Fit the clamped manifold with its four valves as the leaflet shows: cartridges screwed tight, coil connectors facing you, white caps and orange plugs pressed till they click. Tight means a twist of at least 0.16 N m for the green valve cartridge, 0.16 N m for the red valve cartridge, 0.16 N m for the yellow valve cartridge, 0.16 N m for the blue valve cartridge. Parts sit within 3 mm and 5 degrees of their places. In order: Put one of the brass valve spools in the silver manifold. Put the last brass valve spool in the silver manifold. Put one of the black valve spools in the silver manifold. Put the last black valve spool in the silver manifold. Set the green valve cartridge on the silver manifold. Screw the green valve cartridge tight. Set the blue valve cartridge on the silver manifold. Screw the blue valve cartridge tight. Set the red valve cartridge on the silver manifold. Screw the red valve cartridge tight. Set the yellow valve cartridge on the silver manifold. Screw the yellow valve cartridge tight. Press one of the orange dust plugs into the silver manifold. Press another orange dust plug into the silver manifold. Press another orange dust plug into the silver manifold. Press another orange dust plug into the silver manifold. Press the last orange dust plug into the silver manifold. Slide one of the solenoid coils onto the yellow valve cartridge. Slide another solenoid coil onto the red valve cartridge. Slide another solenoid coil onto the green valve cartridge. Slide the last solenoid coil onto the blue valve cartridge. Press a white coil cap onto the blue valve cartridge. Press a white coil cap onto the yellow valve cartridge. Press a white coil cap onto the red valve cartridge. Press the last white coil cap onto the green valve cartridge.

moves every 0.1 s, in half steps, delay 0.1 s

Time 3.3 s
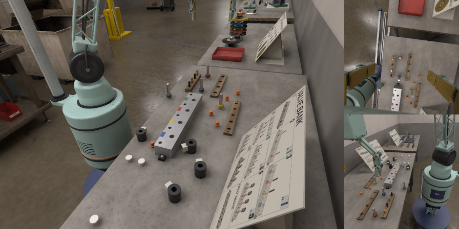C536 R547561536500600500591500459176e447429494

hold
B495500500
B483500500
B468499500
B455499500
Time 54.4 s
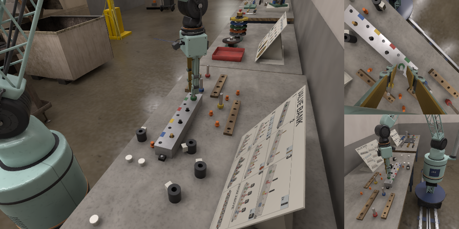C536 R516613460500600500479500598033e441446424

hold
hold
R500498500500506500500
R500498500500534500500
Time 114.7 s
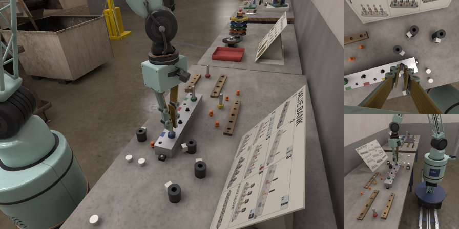C536 R490615398500600499423500437014e424433392

R499500502502584501500
R499500502500582500500
R499500502500582500500
R499500502502582501500
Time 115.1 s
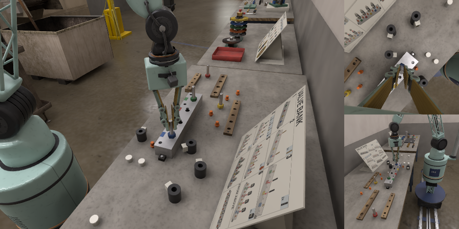C536 R490615398500600499400500492014e424433392

R500500500503584499500
R500500500503584499500
R499500502500582500500
R499500502500582500500
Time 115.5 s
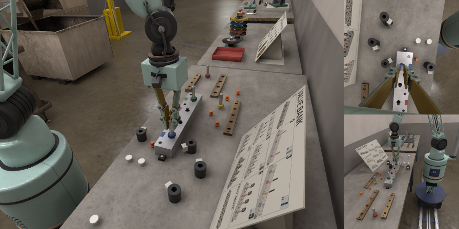C536 R490615397500600500414500551014e424433392

R500500500500582500500
R500500500502582501500
R500500500502574501500
R500500500500546500500
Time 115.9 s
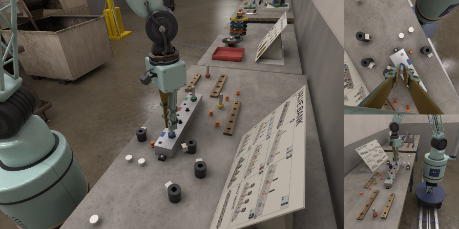C536 R490615397500600500457500590014e424433392

hold
hold
R500500500500500500526
hold
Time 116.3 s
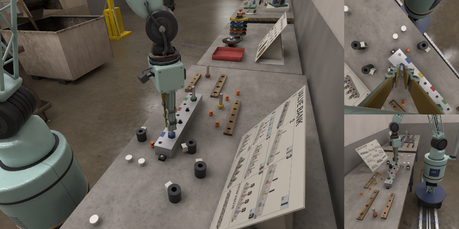C536 R490615397500600500470500595014e424433392

hold
hold
hold
hold
